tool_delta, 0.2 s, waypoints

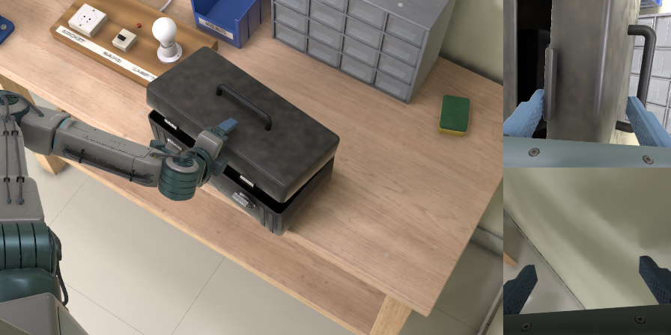R 101 1038 -148, 68 73 11, 34 -17 -93, 110. L -105 1355 759, 35 61 71, 40 -78 48, 85. Camera 1564, -3 89 46, 100 3 0

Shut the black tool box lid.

R499501500500500500500 L499463507499500500499
